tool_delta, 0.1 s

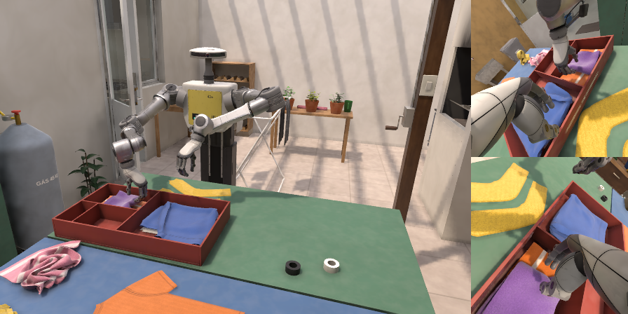R -458 703 1393, -34 94 10, 90 35 -26, 35, tips 14 25 134, 25 76 135, 7 76 135, -12 77 131. L -212 592 1431, 6 100 7, 67 -9 73, 34, tips 14 -26 134, 25 -76 135, 7 -76 135, -12 -77 132. Base. Camera 1595, 1 34 94, 100 -2 0

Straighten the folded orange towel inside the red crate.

R500499498499500500499t500500500i500499500m500500500r500500500 L500500500500500500501t500500500i500500500m500501500r500501500 B500500500
